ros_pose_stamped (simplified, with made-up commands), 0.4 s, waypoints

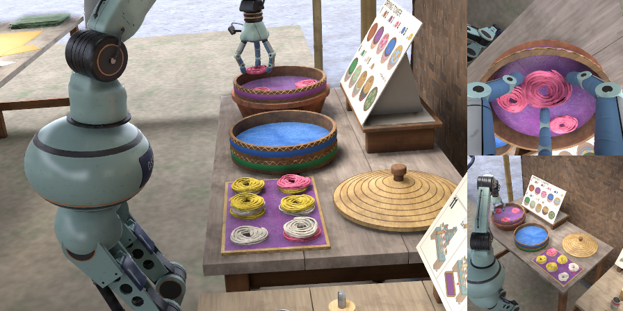R 378 428 160, 0 0 -100, 91 41 0, 73, tips 0 -45 146, 38 21 146, -38 22 146. Base. Camera 387 -1579 690, -5 92 -38, 100 2 -8
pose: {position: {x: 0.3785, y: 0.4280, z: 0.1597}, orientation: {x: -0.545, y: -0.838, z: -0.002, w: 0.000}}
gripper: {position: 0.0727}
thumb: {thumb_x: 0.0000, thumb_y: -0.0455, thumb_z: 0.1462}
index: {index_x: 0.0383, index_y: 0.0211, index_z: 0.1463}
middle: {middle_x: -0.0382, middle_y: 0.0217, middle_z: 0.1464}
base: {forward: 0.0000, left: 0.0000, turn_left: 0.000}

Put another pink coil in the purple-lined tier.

pose: {position: {x: 0.3795, y: 0.4281, z: 0.1183}, orientation: {x: -0.545, y: -0.838, z: -0.001, w: 0.000}}
gripper: {position: 0.0574}
thumb: {thumb_x: 0.0000, thumb_y: -0.0328, thumb_z: 0.1440}
index: {index_x: 0.0230, index_y: 0.0115, index_z: 0.1423}
middle: {middle_x: -0.0221, middle_y: 0.0119, middle_z: 0.1424}
